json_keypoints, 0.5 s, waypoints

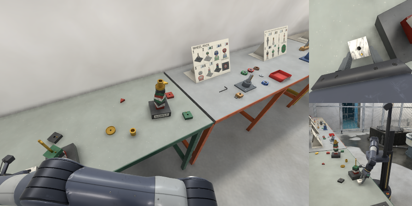R 356 642 30, 45 6 -89, 14 -99 1, 54. Base. Camera 19 136 705, 69 -18 -70, -25 -97 0
{"arm": {"points": [301.3, 635.1, 137.0, 350.5, 678.1, 29.8, 360.7, 605.3, 30.5]}, "base": [0.0, 0.0, 0.000]}

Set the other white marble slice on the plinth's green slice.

{"arm": {"points": [364.5, 614.5, 264.4, 386.0, 664.9, 153.1, 419.5, 610.9, 153.2]}, "base": [0.1, -0.2, 0.000]}
